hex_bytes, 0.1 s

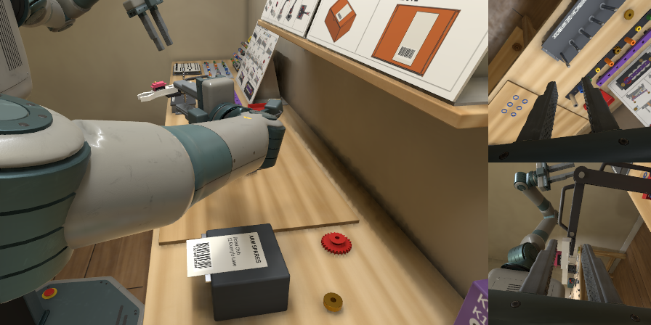R -125 200 654, -55 0 83, 1 100 0, 36. L -277 185 1215, 37 93 6, 46 -24 85, 36. Camera 433, 0 47 88, 100 0 0

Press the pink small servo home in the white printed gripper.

7F97FF85480D80E806B77800800800800800800B7C
